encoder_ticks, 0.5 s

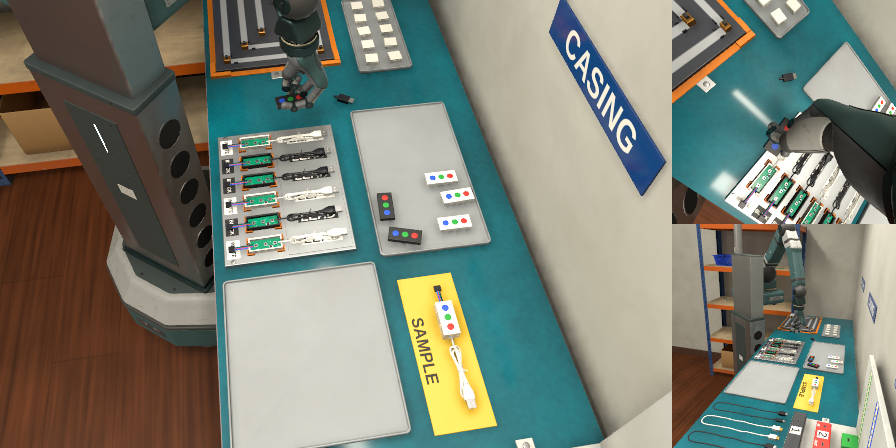R joints 95 33 128 19 -45, 19 -330 74, -38 47 -80, 50 -62 -60, 0, tips 43 61 111, 21 42 63, 5 46 118. Torso joints 682. Base. Camera -637 -810 846, 49 28 -82, 49 -87 -1
3132,2419,3505,2269,1540,0,43,61,111,21,42,63,5,46,118,682,0,0,2048

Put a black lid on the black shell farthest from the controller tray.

3130,2419,3505,2267,1542,0,40,63,110,21,42,64,5,45,117,682,-82,4,1982
